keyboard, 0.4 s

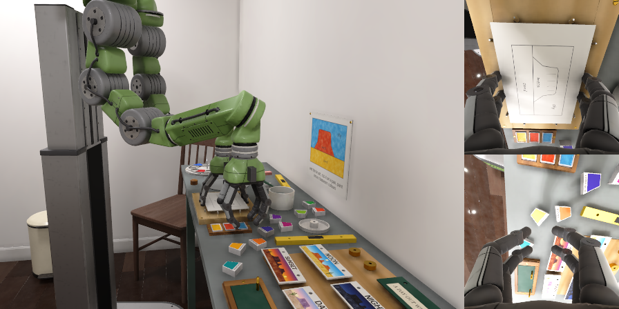R 31 316 786, 0 100 0, 94 0 34, 32, tips 18 -24 146, 18 25 147, -18 25 147, -18 -24 147. L -24 381 1111, 0 100 0, 98 0 20, 126, tips 18 71 147, 18 -71 147, -18 -71 147, -18 72 147. Base. Camera 413, 0 20 98, 100 -1 0

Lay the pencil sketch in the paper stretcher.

L> thumb 0 7 -1 index 0 -6 -2 middle 0 -7 -2 ring 0 7 -3
